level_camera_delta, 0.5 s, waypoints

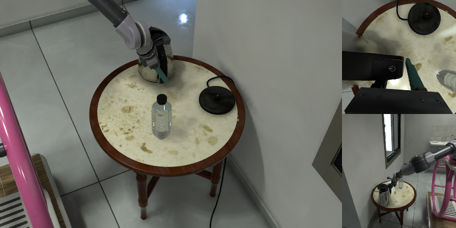R -1 1304 1277, 40 91 10, 23 0 -97, 38. Camera 1898, 2 77 64, 100 -2 0

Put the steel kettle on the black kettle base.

R500500500500500500462
